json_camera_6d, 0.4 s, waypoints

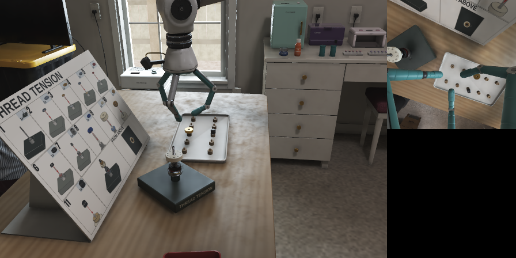R -27 -13 924, 3 89 45, 27 -44 86, 44, tips 0 -28 167, 25 14 167, -25 14 168. Base. Camera 494, -3 -89 -45
{"arm": {"position": [-0.027, -0.013, 0.924], "rotation": [-0.963, -0.093, 0.255, 0.269, -0.439, 0.857], "gripper": 0.044, "thumb": [0.000, -0.028, 0.167], "index": [0.025, 0.014, 0.167], "middle": [-0.025, 0.014, 0.168]}, "base": [0.000, 0.000, 0.000]}

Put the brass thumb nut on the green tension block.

{"arm": {"position": [-0.015, -0.023, 1.019], "rotation": [-0.997, 0.059, -0.044, -0.066, -0.443, 0.894], "gripper": 0.044, "thumb": [0.000, -0.028, 0.167], "index": [0.025, 0.014, 0.167], "middle": [-0.025, 0.014, 0.168]}, "base": [0.000, 0.000, 0.000]}
